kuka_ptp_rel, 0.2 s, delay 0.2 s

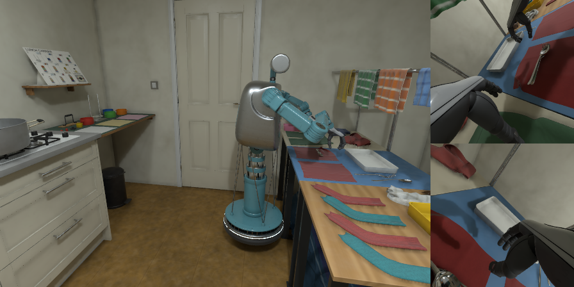R joints 62 29 -72 113 25 -90 72, 496 -86 862, 0 0 -100, 100 1 0, 38, tips 15 21 124, 21 73 126, 4 74 126. L joints 77 69 -91 133 43 -52 47, 420 210 874, 0 0 -100, -87 50 0, 96, tips 15 12 123, 21 -106 124, 4 -106 125. Torso joints 279. Base. Camera 2 -1649 1322, -18 94 -29, 98 18 0

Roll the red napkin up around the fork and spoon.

R: PTP_REL {A1 0.36, A2 1.82, A3 -0.12, A4 0.17, A5 2.05, A6 4.73, A7 -5.33}
R: GRIP(27.2)
R: SET_index({index_x 0.0, index_y -2.0, index_z -0.5})
R: SET_middle({middle_x 0.0, middle_y -2.4, middle_z -0.5})
L: PTP_REL {A1 0.96, A2 -2.47, A3 -0.12, A4 -2.40, A5 2.84, A6 1.11, A7 -4.07}
L: GRIP(69.6)
L: SET_thumb({thumb_x 0.1, thumb_y -6.1, thumb_z 0.2})
L: SET_index({index_x -0.1, index_y 7.8, index_z 0.0})
L: SET_middle({middle_x 0.0, middle_y 6.9, middle_z 0.0})
